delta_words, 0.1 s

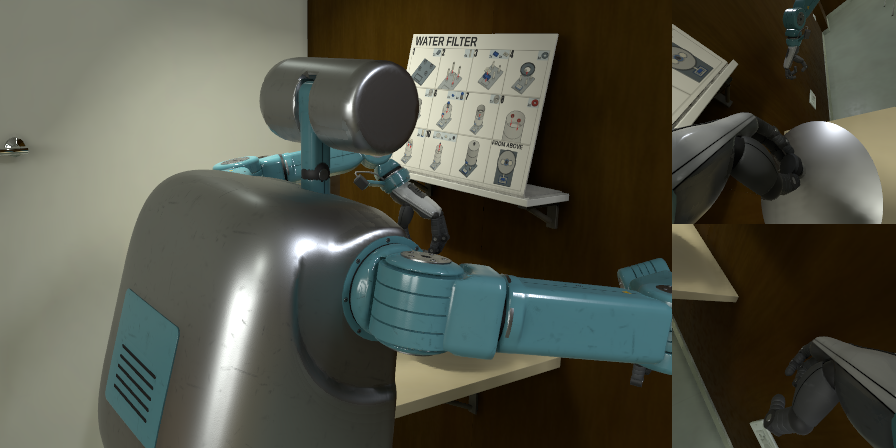R 510 547 1205, 0 100 0, 59 0 81, 20, tips 16 23 106, 17 72 108, 6 43 74. L 173 415 1531, 0 100 0, -94 0 35, 25, tips 12 -25 124, 24 -65 125, 6 -66 125. Base. Camera 618, 0 23 97, 100 -1 0

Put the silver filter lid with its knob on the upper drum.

R right 0 open 1t500500500i500500500m500500500 L left 23 up 50 away 3 ccw 5 close 15t506472491i497514495m500514494 B500500500
